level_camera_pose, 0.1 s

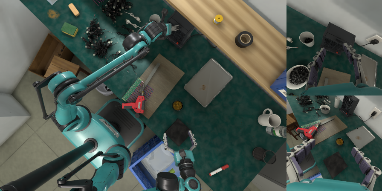R 180 863 -104, -8 62 78, 99 0 10, 116. L 157 873 477, 43 75 49, 90 -40 -18, 62. Camera 1099, 0 99 11, 100 0 0
R545716224492562578599500510116 L539718369543575549590460482062

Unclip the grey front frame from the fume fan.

R545716224492562578599499510116 L546718372545572553586483451062
